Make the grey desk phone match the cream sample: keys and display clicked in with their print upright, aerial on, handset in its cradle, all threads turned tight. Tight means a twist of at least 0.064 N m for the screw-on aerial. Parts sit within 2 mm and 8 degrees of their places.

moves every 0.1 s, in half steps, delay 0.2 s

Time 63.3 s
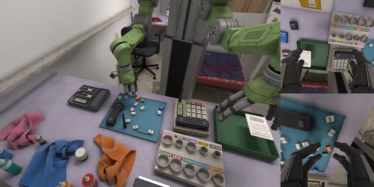C543 R492630390516599498503502600031t518476647i518524646m482524647r482476646e505563465 L583592316500600500403500523126t518574647i518426647m482426647r482574647e585552390

R528522496501496493500
R510508501
hold
hold
R500512503t500503500i500498500m500496500r500503500
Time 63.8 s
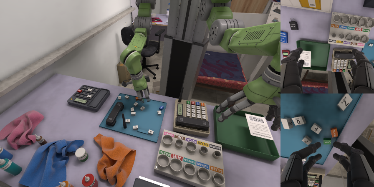C543 R506636387525597502495500600031t518476647i518524646m482524647r482476646e506565461 L583592316500600500403500523126t518574647i518426647m482426647r482574647e585552390

R500524503499500499500t500505500i500495500m500494500r500505500
R500520503t500505500m500494500
Rt500505500i500495500m500494499r500505500
Rt500505500i500495500m500494499r500505500
Rt500505500i500495500m500494500r500505500
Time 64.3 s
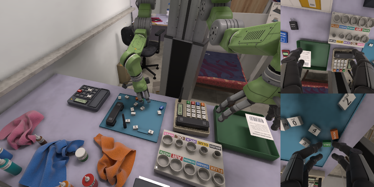C543 R506639388526597501495500600023t518481647i518520646m482519647r482480647e506566461 L583592316500600500403500523126t518574647i518426647m482426647r482574647e585552390

Rt500499500i500501500r500505500
Ri500500499m500495500r500505500
Rm500495500r500505500
Rm500495500r500505500
Rm500495500r500505500
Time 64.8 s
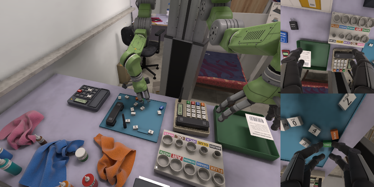C543 R506639388526597501495500600021t518482647i518519647m482511647r482487647e506566461 L583592316500600500403500523126t518574647i518426647m482426647r482574647e585552390

Rm500496500r500505500
Rt500501500r500505500
Rt500505499i500495499m500495498r500505498
Rt500509497i500490497m500489495r500510495
Rt500511496i500486495m500485492r500513493
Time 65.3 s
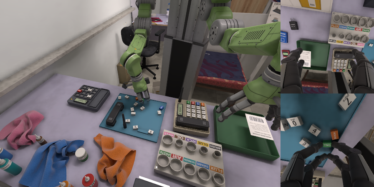C543 R506639388526597501495500600021t518482647i518519646m482506647r482493647e506566461 L583592316500600500403500523126t518574647i518426647m482426647r482574647e585552390

R500494503i500486495m500486493
R501482501
R499452499i500486495
R494424492500502500500
R480398475500514500500
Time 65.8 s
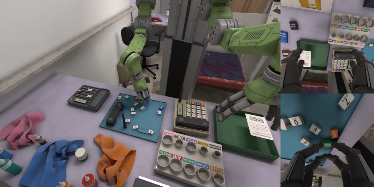C543 R506637388526597501495500600017t518484646i518517646m482505646r482494646e506565462 L583592316500600500403500523126t518574647i518426647m482426647r482574647e585552390

R465388461500528500500
R442392448500542500500
R426406441501552499500
R406424442503558500500
R392438448501558501500
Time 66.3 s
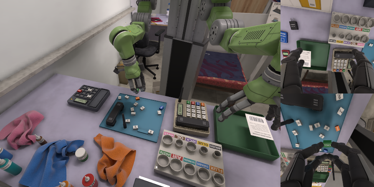C543 R497611378526597495518501598017t518484646i518517646m482505646r482494646e503559457 L583592316500600500403500523126t518574647i518426647m482426647r482574647e585552390

R381452459500558500500
R376464471499556501500
R369476484499556501500
R367486495499558501500
R366496511499558501500
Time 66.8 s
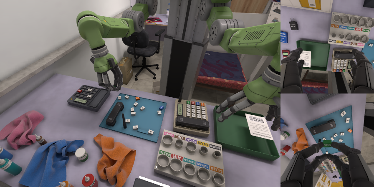C543 R468598366521596484563500577017t518484646i518517646m482505646r482494646e493553444 L583592316500600500403500523126t518574647i518426647m482426647r482574647e585552390

R368504523500558503500
R371514537500558503500
R375524550500558503500
R384534561499556501500
R394544571499556501500
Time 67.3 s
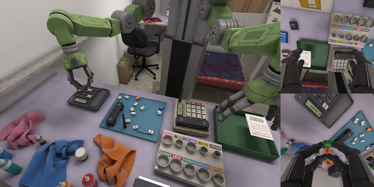C543 R434599370510597476593499536017t518484646i518517646m482505646r482494646e480553441 L583592316500600500403500523126t518574647i518426647m482426647r482574647e585552390

R409558579500558503500
R423574584501558501500
R444592579501556501500
R461604568500552503500
R481594543500534503500
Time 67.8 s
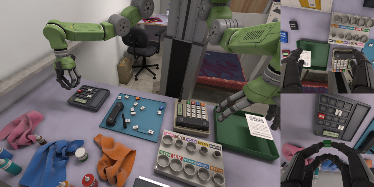C543 R409613388497597474599499486017t518484646i518517646m482505646r482494646e473559448 L583592316500600500403500523126t518574647i518426647m482426647r482574647e585552390

R494572521
R500540508
hold
hold
hold
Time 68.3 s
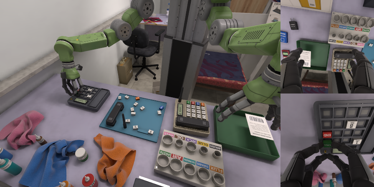C543 R404631396491597476594500467017t518484646i518517646m482505646r482494646e475566453 L583592316500600500403500523126t518574647i518426647m482426647r482574647e585552390

hold
hold
R501506501t500504499i500493498m500493497r500506497
R501512501t500501500i500499500m500499500r500501500
R501510501t500499500i500501500m500501500r500499500
Rt500499500i500502500m500502500r500499500
